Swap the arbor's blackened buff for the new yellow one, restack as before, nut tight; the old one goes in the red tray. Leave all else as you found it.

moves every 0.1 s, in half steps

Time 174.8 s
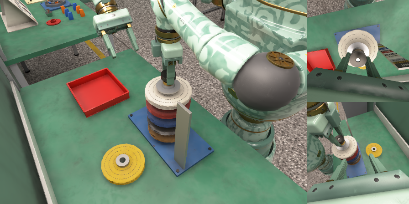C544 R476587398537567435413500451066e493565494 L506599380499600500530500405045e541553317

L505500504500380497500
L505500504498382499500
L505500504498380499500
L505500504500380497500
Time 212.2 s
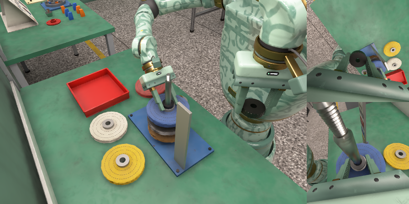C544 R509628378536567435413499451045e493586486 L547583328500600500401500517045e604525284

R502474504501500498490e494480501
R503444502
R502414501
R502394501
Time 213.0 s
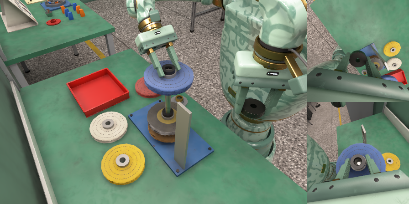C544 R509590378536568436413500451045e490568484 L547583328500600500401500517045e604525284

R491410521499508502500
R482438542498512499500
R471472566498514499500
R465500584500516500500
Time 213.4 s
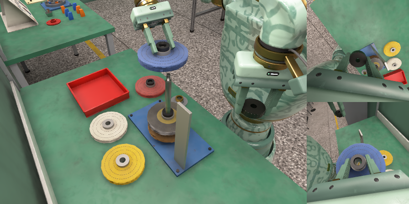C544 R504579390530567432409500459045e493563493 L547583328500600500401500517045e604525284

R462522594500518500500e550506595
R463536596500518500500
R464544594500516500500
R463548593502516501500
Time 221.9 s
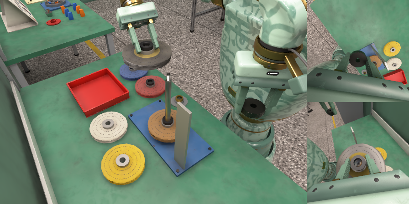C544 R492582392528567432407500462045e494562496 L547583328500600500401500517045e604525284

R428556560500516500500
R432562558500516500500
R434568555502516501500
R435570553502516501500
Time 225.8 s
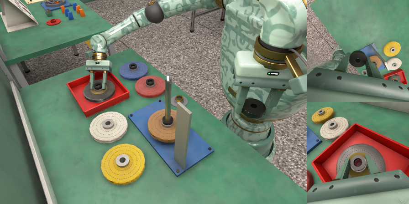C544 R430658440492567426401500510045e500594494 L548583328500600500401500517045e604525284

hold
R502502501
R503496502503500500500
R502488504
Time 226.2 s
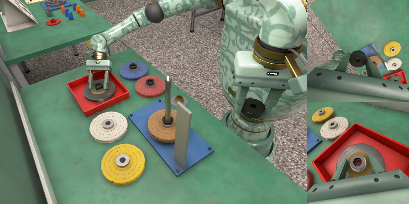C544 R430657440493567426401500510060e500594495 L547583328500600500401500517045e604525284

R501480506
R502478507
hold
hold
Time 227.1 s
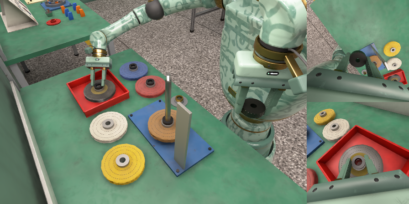C544 R430654441492567427401500510038e500591497 L548583328500600500401500517045e604525284

R500490500500500500490
R500474500500500500490
R503458492500498500500
R509446479499496502500
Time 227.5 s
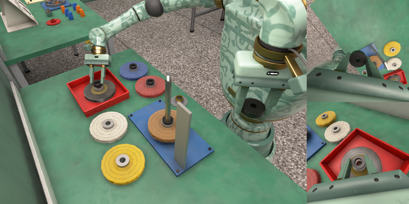C544 R430649440493568427400500510038e500588500 L547583328500600500401500517045e604525284

R518446458499492502500
R528458435500490500500
R535474416498490499500
R537488407500488500500
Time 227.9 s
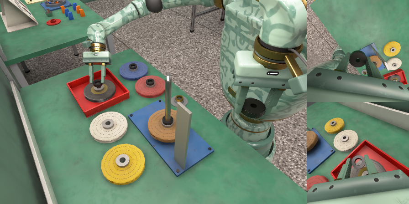C544 R436640427497567426400500503038e499585500 L548583328500600500401500517045e604525284

R540498404500488500500
R540504404500488500500
R540508404499488502500
R540510404499490502500
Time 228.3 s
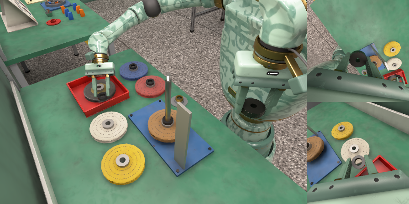C544 R444641408504568426400500495038e496587492 L547583328500600500401500517045e604525284

R541510405500490500500
R540510407500488500500
R541510405500488500500
R540510407500490500500
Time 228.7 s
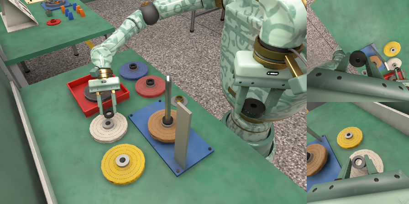C544 R454644384511568427401500485038e493590478 L547583328500600500401500517045e604525284

R541508405499490502500
R540508407499488502500
R539510414500490500500
R534508428500492500500
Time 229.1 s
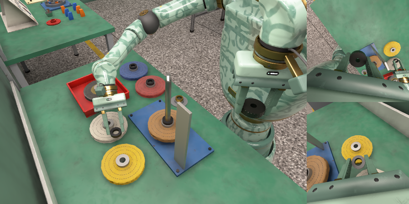C544 R461646366517567428403500477038e492592462 L548583328500600500401500517045e604525284

R523506452500494500500
R510508477
R503506492
hold
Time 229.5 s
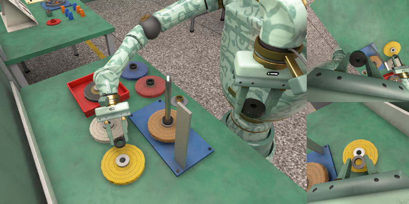C544 R466648357519567429403500474038e493594455 L547583328500600500401500517045e604525284

hold
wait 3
R500500503
hold
hold
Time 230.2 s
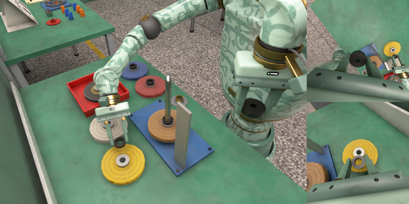C544 R466648357519568429403500474038e493594455 L548583328500600500401500517045e604525284

hold
R505506481
R511514460
R513524451
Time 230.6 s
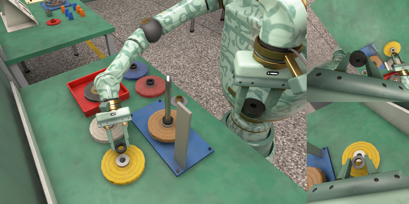C544 R467650351520567429403500474038e494595450 L547583328500600500401500517045e604525284

R511530453
R508524471
R503516490
R500508500
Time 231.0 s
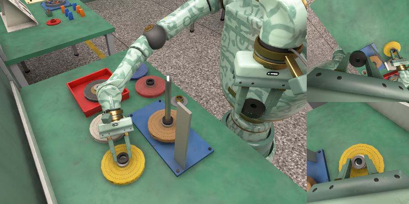C544 R468655346519567429403500474038e498597442 L548583328500600500401500517045e604525284

hold
hold
R500504500
R500506497
hold
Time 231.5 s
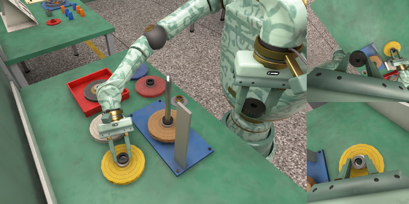C544 R468655346519567429403500474038e498597441 L548583328500600500401500517045e604525284

hold
R500502500500500500528
hold
R500510500
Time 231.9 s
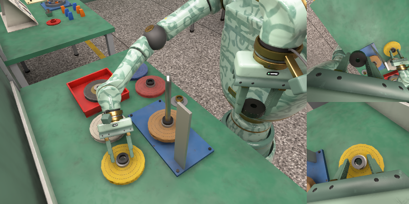C544 R468656346520567429403500474066e498597441 L547583328500600500401500517045e604525284

R500514497
R501512496
R501506498
hold
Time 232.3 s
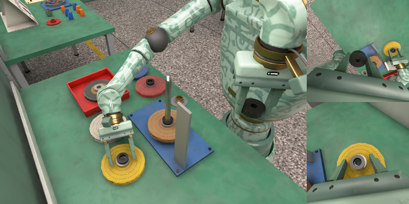C544 R468658345519567429403500474066e500598438 L548583328500600500401500517045e604525284

R502500501500500500460
R500500500500500500460
R500500500500500500460
R500498500500500500490
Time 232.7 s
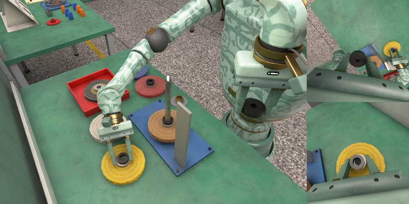C544 R468658345519567428403500474044e500598438 L548583328500600500401500517045e604525284

R502496501500500500490
R502482501500500500490
R500466500
R500454500499498502500
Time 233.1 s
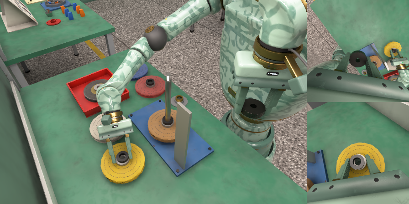C544 R468655345519567429403500474044e498597440 L547583328500600500401500517045e604525284

R502446501
R502444504500496500500
R505444504
R505444504500496500500
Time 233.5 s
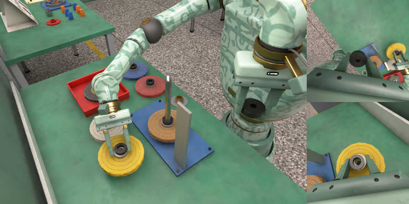C544 R468643345521567429404500472044e494591445 L547583328500600500401500517045e604525284

R505444507500496500500
R507444508500496500500e485466516
R508446506500496500500e488466516
R508446506498496499500e488470516
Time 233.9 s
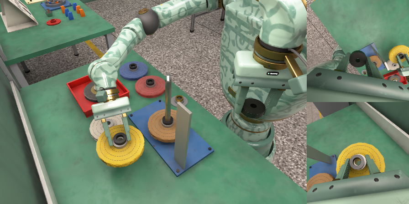C544 R470631347523568430405500469044e491584448 L547583328500600500401500517045e604525284

R508444509498496499500
R510444510500496500500
R511444511500496500500
R513444513500494500500
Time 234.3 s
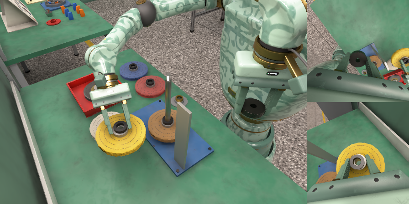C544 R471619349525567430406500466044e489577452 L547583328500600500401500517045e604525284

R514444511
R513444513500496500500
R516444515
R518446516498496499500
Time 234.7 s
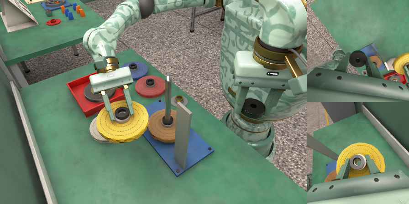C544 R475608352527568431407500464044e488571456 L547583328500600500401500517045e604525284

R521444519498494499500
R522444520
R527444521500496500500
R530444523500494500500
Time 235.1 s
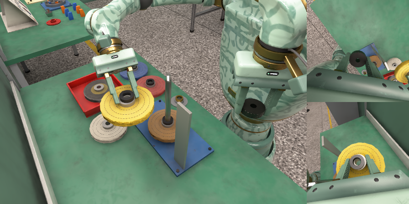C544 R480596356529567432408500461044e487565462 L547583328500600500401500517045e604526284

R536444528500494500500
R546446539500494500500
R560450547500494500500
R574464555498492499500
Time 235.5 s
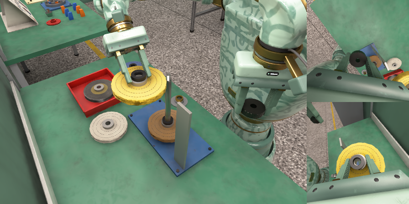C544 R490584364532568434410500457044e487559470 L547583328500600500401500517045e604526284

R583480560498490499500
R581498559500492500500
R570512550500494500500
R547516534501494498500
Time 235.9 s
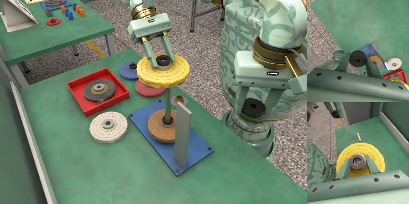C544 R507583377535567435412499452044e490560483 L548583328500600500401500517045e604526284

R523512516
R508506503
hold
hold
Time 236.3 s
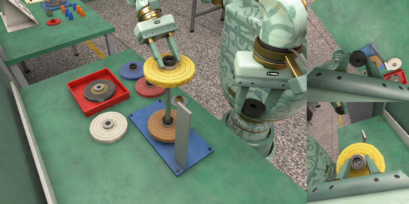C544 R509585378537568436413500451044e490560485 L547583328500600500401500517045e604525284

hold
R502512501
R502524501e501510506
R500528503e502508504
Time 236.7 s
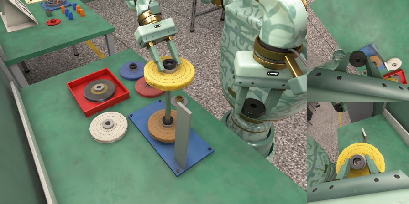C544 R509589379536568436413500451044e490562485 L547583328500600500401500517045e604525284

R499532502e502512504
R500534500e500516503
R502540501e500520503
R502558501e501528506
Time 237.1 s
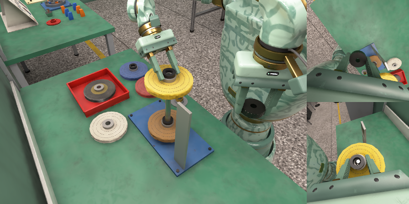C544 R509596379536568436413500451044e490565486 L548583328500600500401500517045e604525284

R502576501
R503590500
R503598500
R503600500
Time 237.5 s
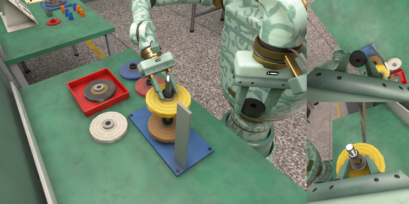C544 R509616379536567436413500451044e491575486 L547583328500600500401500517045e604525284

R503598500
R503590500
R503576500
R503550500
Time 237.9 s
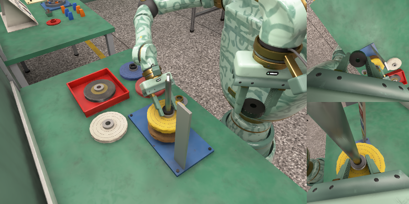C544 R509637378536568436413500451044e493585484 L547583328500600500401500517045e604525284

R503524500
R503506500
R503502500500498500500
hold
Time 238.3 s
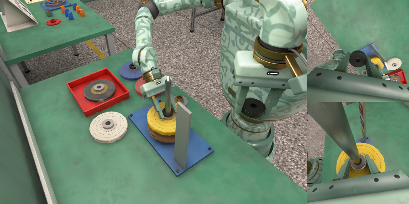C544 R509638378537567436413500451044e493587484 L548583328500600500401500517045e604525284

R503502500500500500500
hold
R503502500500500500521
hold
R500500503
R495494513
R485486532
